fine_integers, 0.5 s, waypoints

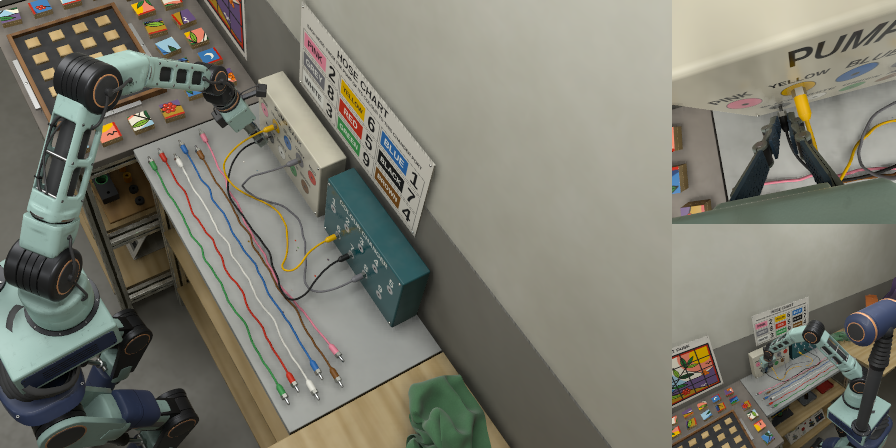R 630 199 73, 41 -4 -91, -10 -99 0, 14. Base. Camera -12 -875 1543, 37 42 -83, 81 -58 6
62974,19932,7326,30449,-1521,6564,1441,0,0,0

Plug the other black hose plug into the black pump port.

64925,19666,7604,30347,-1443,7203,0,8,-1,-2
